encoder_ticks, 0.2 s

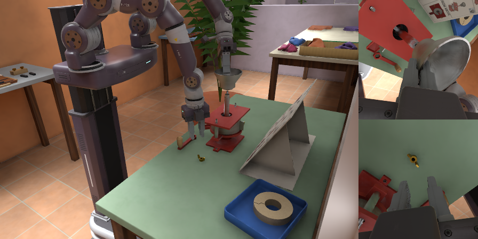R joints -17 43 41 78 3 17 60, 441 -68 118, 3 3 -100, -72 -69 -4, 29. L joints 10 12 44 88 53 39 -26, 479 152 310, 24 -47 -85, 40 -75 52, 7. Torso joints 844. Base. Camera 803 -874 622, -43 79 -44, 89 46 -4
1854,2533,2514,2930,2087,2239,2729,29,2165,2184,2552,3050,2653,2488,1750,7,844,0,0,2048

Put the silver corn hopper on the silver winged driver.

1856,2615,2493,2855,2064,2264,2521,29,2166,2184,2552,3050,2654,2489,1748,0,844,0,0,2048
